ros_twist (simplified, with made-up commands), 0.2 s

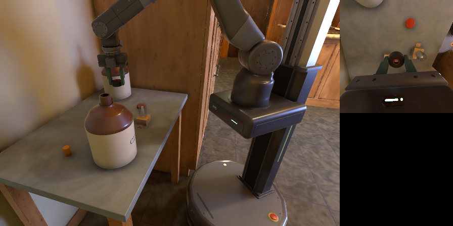R 544 -284 177, -2 -3 -100, -90 44 0, 42. Camera 631 510 460, -34 -80 -50, -92 39 0

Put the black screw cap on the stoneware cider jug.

twist: {linear: {x: 0.018, y: 0.159, z: 0.092}, angular: {x: -0.04, y: 0.01, z: 0.71}}
gripper: {position: 0.030}
